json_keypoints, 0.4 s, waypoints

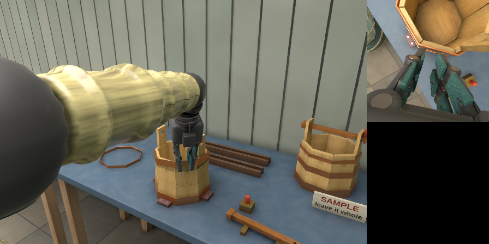R 663 -360 176, 9 23 -97, 90 -43 -1, 21. Camera 273 -903 563, 54 75 -37, 80 -59 -3
{"arm": {"points": [652.1, -387.5, 292.0, 644.8, -351.4, 175.9, 681.9, -369.0, 175.4]}}

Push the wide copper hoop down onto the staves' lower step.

{"arm": {"points": [655.0, -382.4, 284.5, 647.8, -346.2, 168.5, 684.9, -363.9, 167.9]}}
